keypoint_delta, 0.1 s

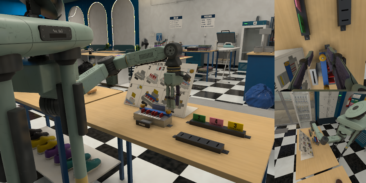R 169 307 928, 3 100 -4, -72 0 -69, 41. Base. Camera 415, -1 26 97, 100 3 0

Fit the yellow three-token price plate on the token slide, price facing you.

R520501489502500498521500492 B500500500
